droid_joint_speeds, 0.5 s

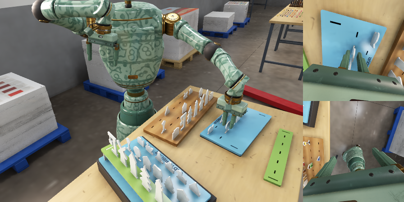R joints 124 24 -96 101 -112 122 -130, 438 -105 312, 2 -16 -99, -28 -95 15, 110. L joints 74 39 -60 46 101 -106 -9, 598 432 55, 0 0 -100, -72 -70 0, 22. Torso joints 320. Base. Camera 1323 88 627, -86 1 -52, 3 100 -3

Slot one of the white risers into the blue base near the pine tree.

[0.00, 0.00, 0.00, 0.00, 0.00, 0.00, 0.00, 0.00, 0.07, 0.14, 0.02, 0.27, 0.17, -0.25, 0.25, 0.80, 0.000, 0.000, 0.000, 0.000]
